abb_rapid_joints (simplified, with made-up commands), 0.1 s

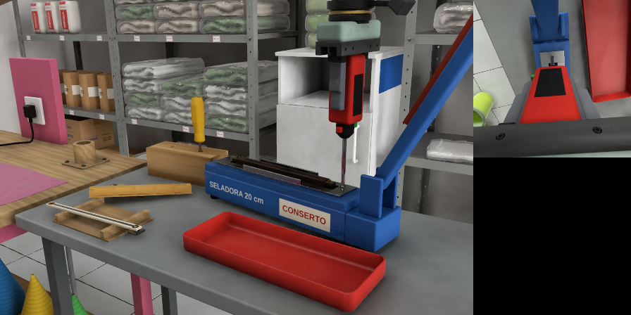R joints 59 62 34 42 -30 82 -102, 518 -519 1034, 0 0 -100, -91 41 0, 42. Torso joints 577. Base. Camera -240 -616 1169, 89 34 -29, 35 -94 -3
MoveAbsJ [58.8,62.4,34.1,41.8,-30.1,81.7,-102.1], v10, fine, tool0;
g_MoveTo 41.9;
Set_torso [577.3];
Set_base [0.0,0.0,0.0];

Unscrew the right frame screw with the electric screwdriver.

MoveAbsJ [58.7,63.0,34.0,41.9,-30.1,81.3,-102.2], v60, fine, tool0;
g_MoveTo 31.8;
